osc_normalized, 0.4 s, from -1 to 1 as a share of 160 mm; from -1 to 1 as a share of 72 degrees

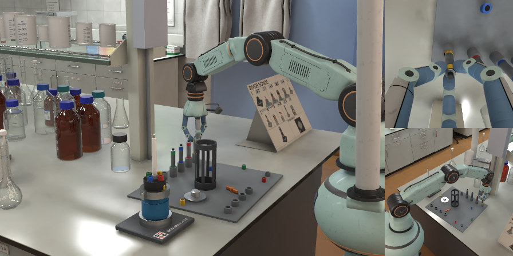R 646 -196 903, -1 0 -100, 26 96 0, 10, tips 0 -11 147, 13 7 146, -11 7 147. Base. Camera -303 1311 1446, 52 -81 -27, -84 -54 1

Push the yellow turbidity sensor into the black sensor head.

[0.000, 0.000, 0.138, 0.000, 0.000, 0.000, 0.85, 0.000, 0.052, -0.036, -0.068, -0.037, -0.060, 0.068, -0.040, -0.061, 0.000, 0.000, 0.000]
